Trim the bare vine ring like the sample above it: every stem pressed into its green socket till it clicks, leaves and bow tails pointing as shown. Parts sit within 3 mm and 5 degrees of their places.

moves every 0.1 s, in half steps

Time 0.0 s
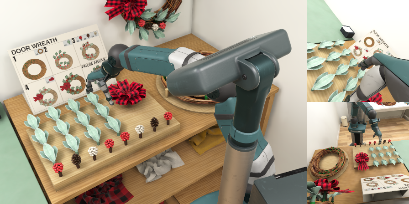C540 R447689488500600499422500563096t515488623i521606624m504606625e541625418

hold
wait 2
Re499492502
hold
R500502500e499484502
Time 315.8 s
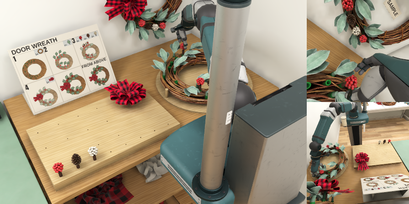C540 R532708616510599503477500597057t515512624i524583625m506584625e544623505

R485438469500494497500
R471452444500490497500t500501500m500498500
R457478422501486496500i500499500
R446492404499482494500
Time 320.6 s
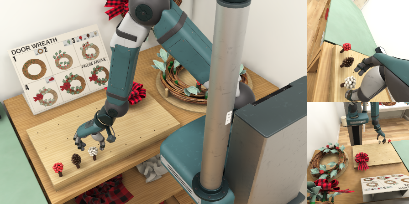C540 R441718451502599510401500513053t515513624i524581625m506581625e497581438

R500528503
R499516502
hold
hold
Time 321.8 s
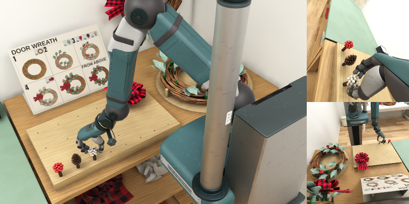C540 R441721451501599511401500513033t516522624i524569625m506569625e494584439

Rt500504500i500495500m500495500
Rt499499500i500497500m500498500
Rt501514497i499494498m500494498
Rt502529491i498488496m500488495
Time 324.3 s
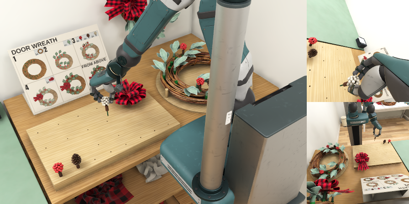C540 R456682478505599513406500535026t515525624i524566625m505566625e531563435

R564502620505526496500
R564500620505526496500
R564502620505526496500
R565502621504526498500
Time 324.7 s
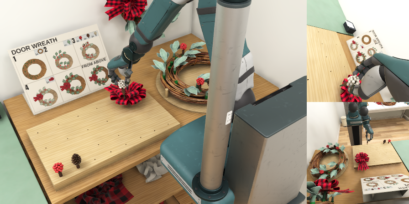C540 R468682503510599514415501552026t515525624i524566625m505566625e532564442

R565502621504526498500
R565502621502524497500
R566502620502524497500t503537484m501481492
R566500620503524500500
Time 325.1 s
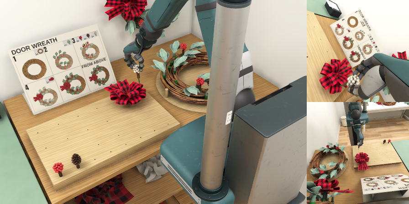C540 R481682528514598512426502567026t515525624i524566625m505566625e532567452

R566500620503524500500
R566502620502524501500
R566502617500524500500
R566502617500524503500
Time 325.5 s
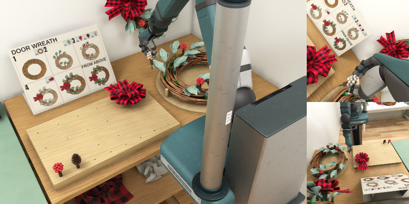C540 R494682553516598509439502580026t515525624i524566625m507567625e534573465

R566502617500524503500
R566502617500522503500
R566502617500522503500
R565502619501522506500
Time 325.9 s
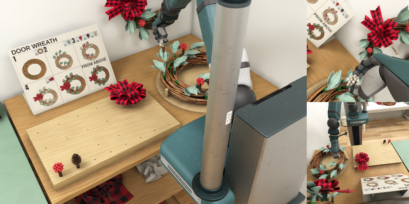C540 R508682577515599506454502589026t514525624i524566625m507567625e537582478

R563504615501522506500
R562512609501520506500
R556526600501518506500
R544550576502514504500
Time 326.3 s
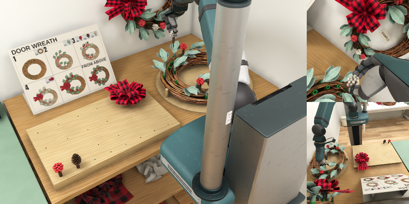C540 R520684600512599503468501595026t514525624i524566625m507567625e540597493

R530570551502510504500
R516568526
R507554510
R500530503t505537484
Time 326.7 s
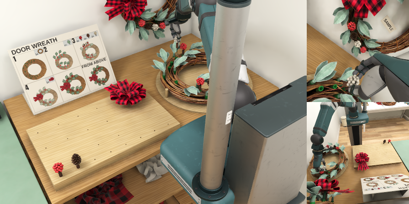C540 R524696607510599502473501596026t514525624i524566625m507567625e541609499

hold
R500502500
hold
hold
hold
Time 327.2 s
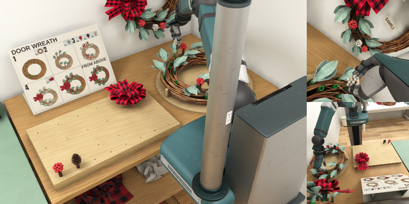C540 R524699608510599503473500596026t515526624i524566625m507567625e541609500

R497512500
R497522500
R499526502
R499524502t506537484i497480493m499480491
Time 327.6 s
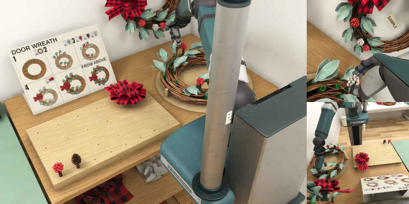C540 R524702608510599503473500596026t515526624i524566625m507567625e541612501

R500524500
R500524500
R500528500
R499528502
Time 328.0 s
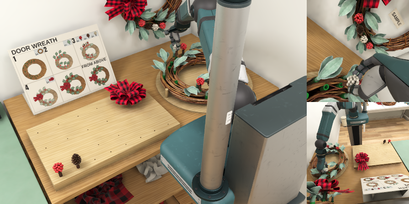C540 R524708608510599503473500596026t516525624i525566625m507567625e541615502

R497524500
R498522499
R500522500
R500528500
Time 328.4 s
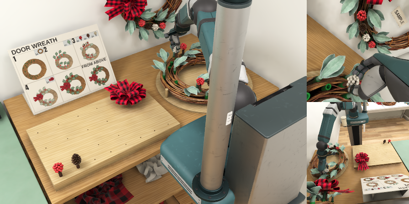C540 R524711608510599504472499596026t516525624i525566625m507567625e541617503

R500528500
hold
hold
R500520500t502520494i498490497m499490496
R500514500t500500501i500499500m500499500
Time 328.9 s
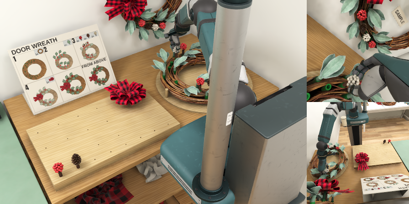C540 R523711608510599503472500596027t515524624i525566625m507567625e541618503

R501510498t500498500i500502500m500502500
R500504497t500497500i500504500m500504500
R500498497t500492499i500511500m500510500
R501494498t500488500i500515500m500515500
